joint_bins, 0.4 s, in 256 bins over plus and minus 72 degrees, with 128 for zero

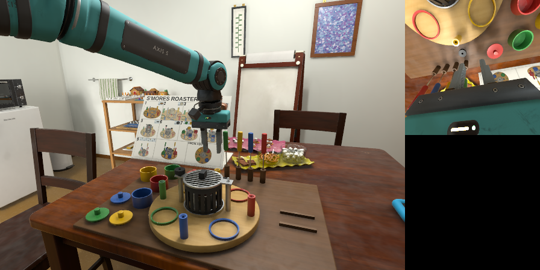R joints 19 3 104 1 69 -24, 658 -196 127, 7 0 -100, -9 100 -1, 33. Camera 36 -459 359, 87 41 -27, 42 -91 -3

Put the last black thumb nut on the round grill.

123 130 127 111 133 69 77
